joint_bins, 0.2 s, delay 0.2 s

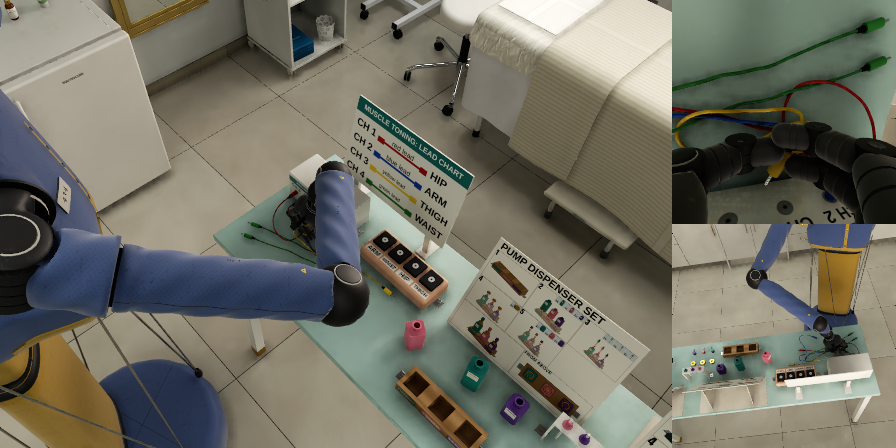R joints 69 19 -99 88 -58 -6 43, 683 113 868, -11 33 -94, -34 88 34, 0, tips 0 -11 159, 15 -1 157, -15 12 161. Torso joints 931. Base. Camera 344 -920 2337, 24 55 -80, 92 -39 0

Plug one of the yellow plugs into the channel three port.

128 127 128 125 127 130 127 0 128 128 128 128 128 128 128 128 128 128 128 128 128
